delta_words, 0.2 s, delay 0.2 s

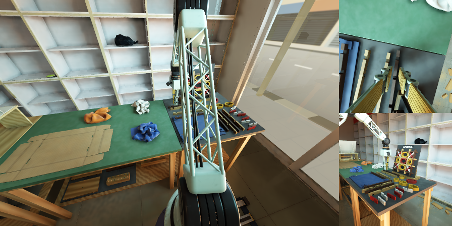R 54 590 941, 0 100 -1, -31 1 95, 24. Base. Camera 651, 0 61 79, 100 0 0

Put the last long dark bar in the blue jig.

R right 1 down 5 away 1 tipaway 0
